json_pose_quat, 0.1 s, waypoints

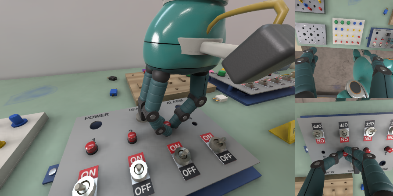R 301 -100 56, 0 4 -100, 0 100 4, 2, tips 0 -10 145, 12 8 147, -12 10 147. L 306 315 391, 0 0 -100, 0 -100 0, 126, tips 0 75 145, 12 -74 147, -12 -74 147. Base. Head -18 33. Camera 193 -27 184, 80 -26 -55, -30 -95 0
{"right": {"position": [0.301, -0.100, 0.056], "rotation": [0.002, 0.002, 1.000, 0.018], "gripper": 0.002, "thumb": [0.000, -0.010, 0.145], "index": [0.012, 0.008, 0.147], "middle": [-0.012, 0.010, 0.147]}, "left": {"position": [0.306, 0.315, 0.391], "rotation": [0.001, -1.000, 0.001, -0.002], "gripper": 0.126, "thumb": [0.000, 0.075, 0.145], "index": [0.012, -0.074, 0.147], "middle": [-0.012, -0.074, 0.147]}, "base": [0.000, 0.000, 0.000], "head": [-0.309, 0.577]}

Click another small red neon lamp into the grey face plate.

{"right": {"position": [0.301, -0.100, 0.054], "gripper": 0.000, "thumb": [0.000, -0.006, 0.143], "index": [0.012, 0.006, 0.145], "middle": [-0.012, 0.005, 0.145]}, "left": {"position": [0.305, 0.314, 0.392], "rotation": [0.000, -1.000, 0.000, 0.000]}, "base": [-0.001, 0.000, 0.000], "head": [-0.309, 0.574]}
